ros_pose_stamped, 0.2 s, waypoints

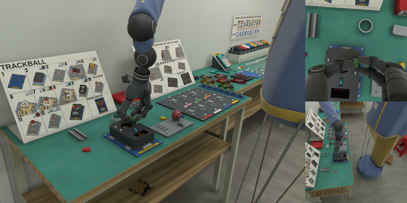R 611 -15 52, 23 -6 -97, -30 -95 -1, 9, tips 0 -17 159, 15 14 159, -15 15 160. Camera 165 733 483, 40 -83 -38, -90 -44 3
pose: {position: {x: 0.6111, y: -0.0152, z: 0.0519}, orientation: {x: 0.981, y: -0.151, z: 0.120, w: 0.012}}
gripper: {position: 0.0089}
thumb: {thumb_x: 0.0000, thumb_y: -0.0173, thumb_z: 0.1590}
index: {index_x: 0.0152, index_y: 0.0136, index_z: 0.1594}
middle: {middle_x: -0.0152, middle_y: 0.0147, middle_z: 0.1600}

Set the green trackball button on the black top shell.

pose: {position: {x: 0.6113, y: -0.0165, z: 0.0467}, orientation: {x: 0.980, y: -0.152, z: 0.126, w: 0.014}}
gripper: {position: 0.0000}
thumb: {thumb_x: 0.0000, thumb_y: -0.0114, thumb_z: 0.1560}
index: {index_x: 0.0152, index_y: 0.0103, index_z: 0.1575}
middle: {middle_x: -0.0152, middle_y: 0.0088, middle_z: 0.1570}
